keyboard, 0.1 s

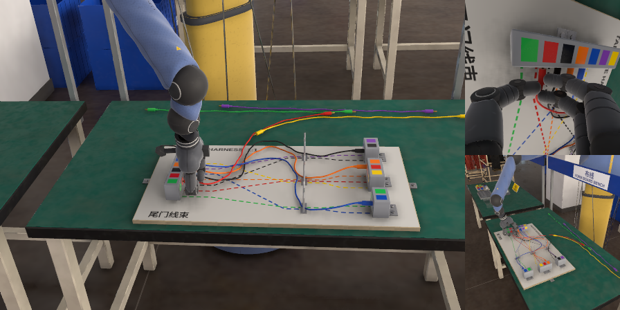R -155 839 1237, -1 93 37, 7 -37 93, 0, tips 0 -14 160, 15 11 161, -15 3 160. Base. Camera 882, -3 52 85, 100 6 0

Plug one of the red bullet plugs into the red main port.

> thumb 0 2 -2 index 0 -2 -2 middle 0 -2 -2
